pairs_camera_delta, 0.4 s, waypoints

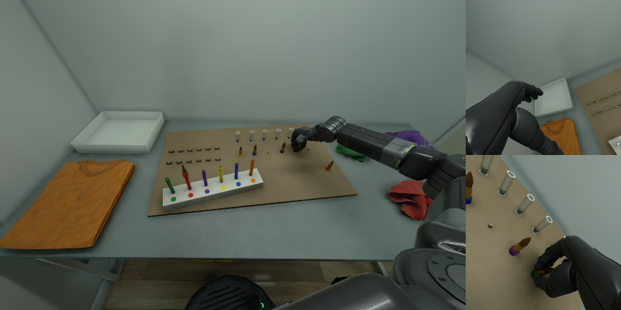R 296 -36 777, 5 63 78, -32 -72 61, 8, tips 15 34 124, 24 55 126, 6 59 125, -10 40 66, -21 39 59. L -297 -261 246, -1 69 72, 29 69 -66, 96, tips 15 12 123, 21 -106 124, 4 -106 125, -13 -107 122, -28 -104 102. Base. Head -17 44. Camera 1374, 1 -69 -72

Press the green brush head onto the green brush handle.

R: position x=-4 y=-20 z=-25 grip=-8 thumb thumb_x=+1 thumb_y=+10 thumb_z=-2 index index_x=-1 index_y=-3 index_z=-1 middle middle_x=+0 middle_y=-6 middle_z=-2 ring ring_x=+0 ring_y=+0 ring_z=-5 little little_x=+1 little_y=+0 little_z=-3 | L: position x=+0 y=+0 z=+0 | base forward=+0 left=+0 turn_left=+0.0
